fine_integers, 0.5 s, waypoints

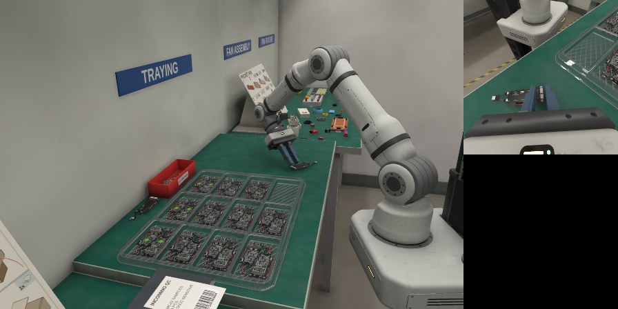R 307 -362 911, -41 60 -68, 83 56 0, 18. Base. Camera 490 873 1410, 3 -93 -35, -100 -2 -3
30691,-36198,91080,-11087,-20996,-4800,1843,0,0,0

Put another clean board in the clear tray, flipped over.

30737,-36301,90671,-9985,-18917,-5814,1843,2,-1,-4
